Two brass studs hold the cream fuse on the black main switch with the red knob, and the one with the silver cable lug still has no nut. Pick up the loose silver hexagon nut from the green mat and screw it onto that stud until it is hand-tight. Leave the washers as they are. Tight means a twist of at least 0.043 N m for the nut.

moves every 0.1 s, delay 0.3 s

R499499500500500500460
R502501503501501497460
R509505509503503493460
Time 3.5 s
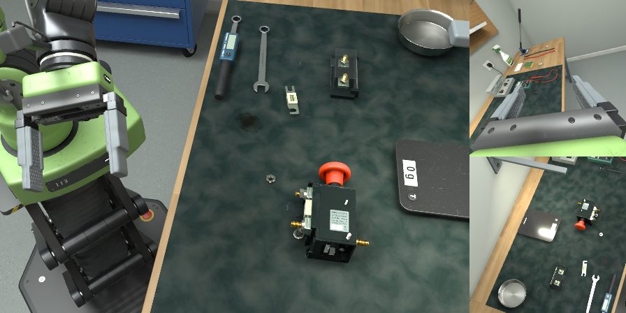C553 R458613327514538409402520493094e404561401

R518510517506506488460
R527516524509509482460
R533520529512512478471
R536522532514514476500
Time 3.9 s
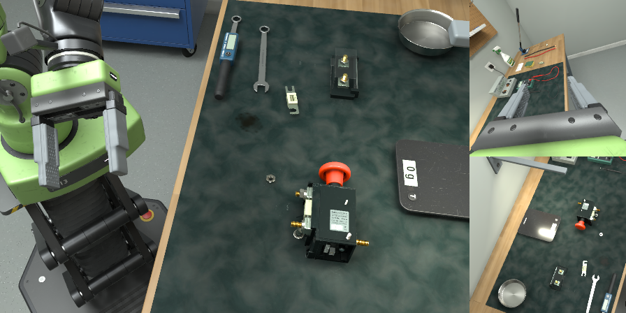C553 R460615329514540410404527497070e406561401

R536522532514515475500
R534522530514517475500
R532522528515518476500
R530522527515518477500
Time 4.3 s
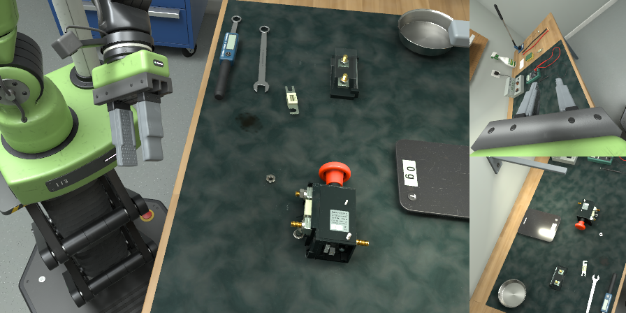C553 R475624342513552415419555521034e419562406

R528522525515519478500
R526521524515520480500
R525521523515521481500
R524520521515521481500
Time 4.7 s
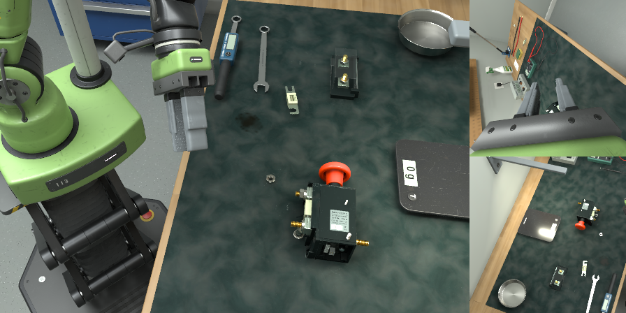C553 R489634354512565425451570553034e431565410

R522520520514522482500
R520519519514523484500
R519519518515524485500
R518519516515525485500
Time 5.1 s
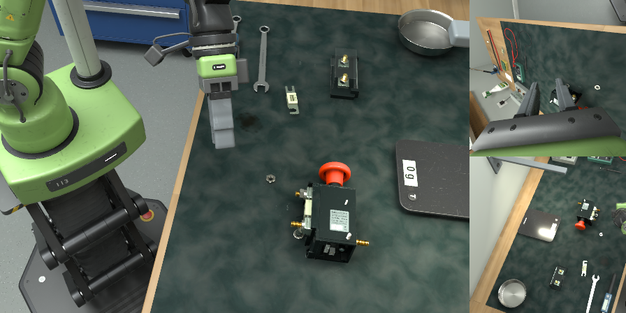C553 R500643364510577437491563577034e440569411

R517520515514525487500
R515519514514526488500
R514519513513527489500
R512519512513527490500
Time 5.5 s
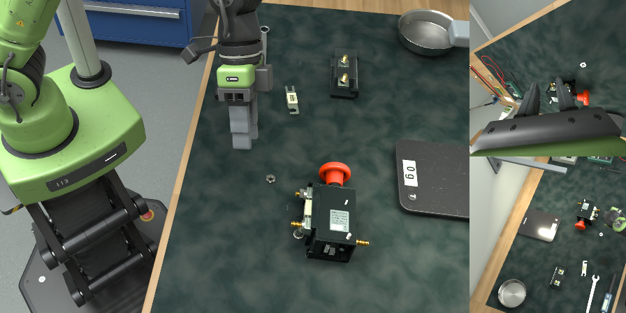C553 R509652372507588452533543584034e448573409

R511519511513528491500
R510519510513529492500
R509519509513530493500
R507519508512530495500
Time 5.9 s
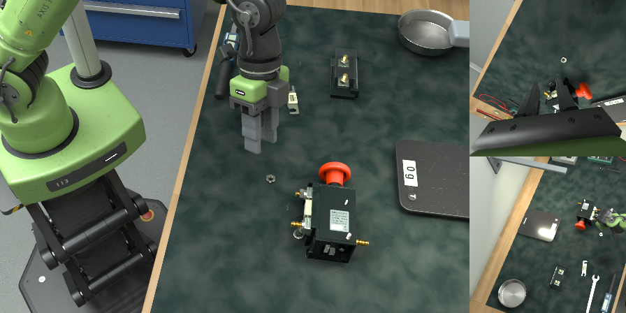C553 R515661377504595468569520569034e455578404

R505519506511530496500
R504519505511531497500
R503518504510529498500
R501515502508526499500
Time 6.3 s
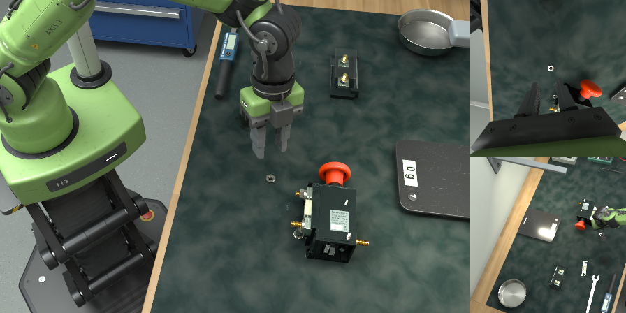C553 R519669381502598482592505539034e461583396

R500511501506520499500
R499507501504513499500
R498503500502507500500
R498500500501503500500
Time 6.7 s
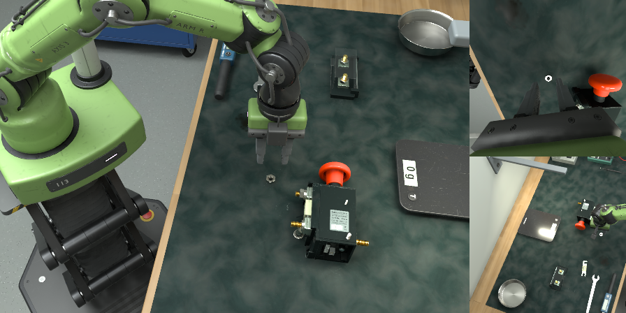C553 R521678382500600497600500493034e464589387

R499499500
hold
hold
hold
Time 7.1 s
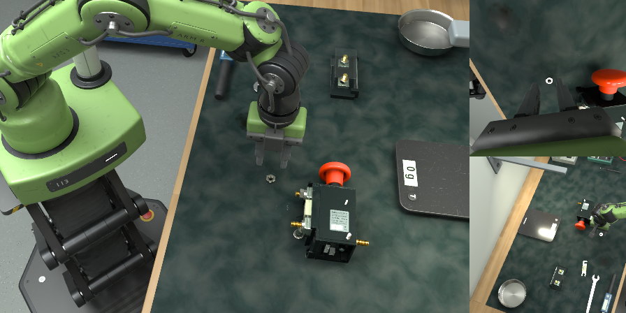C553 R521679382500600500599500484034e465590384

hold
R497497501
hold
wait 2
R499503498
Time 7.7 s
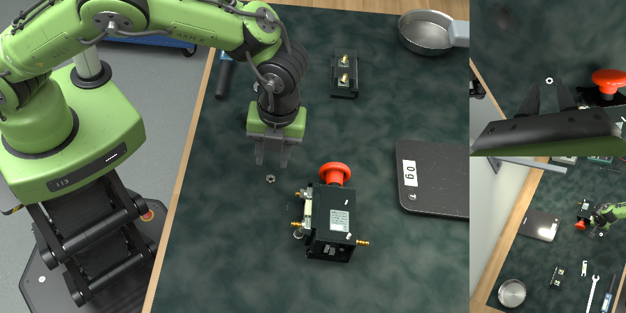C553 R520679383500600500599500484034e464590384

R498509495
R498514495500499500500
R498516496
R498517498
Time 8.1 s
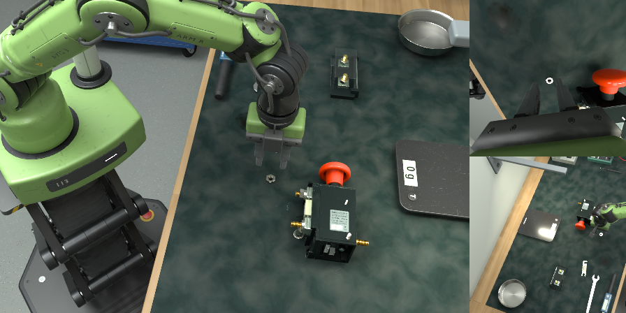C553 R521680382500600500599500484034e465590384

R498515499
R498512499
R499509499
R499506500
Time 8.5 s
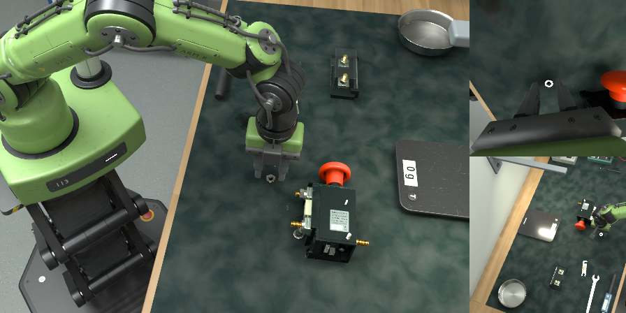C553 R520688380500600500599500485034e467594382

R499503500
R498501500
hold
hold
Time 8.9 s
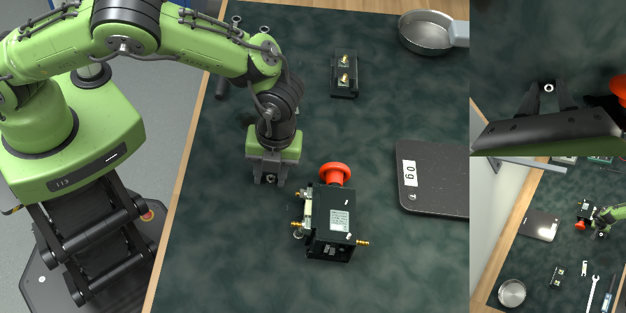C553 R520692380500600500599500485034e468596381

R499500500500500500467
R499499500
hold
hold
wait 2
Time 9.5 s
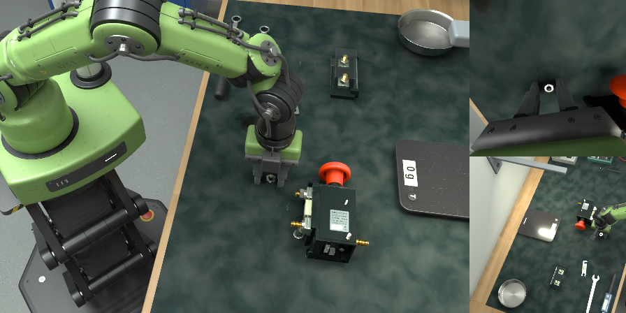C553 R520692380500600500599500485034e468596381

hold
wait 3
R498492499500504498500
R497485498499509496500
R497482496500515492500
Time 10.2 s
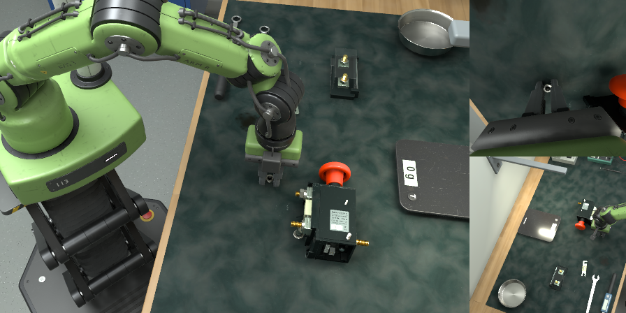C553 R520692380500600500599500485016e468596381

R497484494500520488500
R497486492501523486500
R497487491502523486500
R497488490503521485500
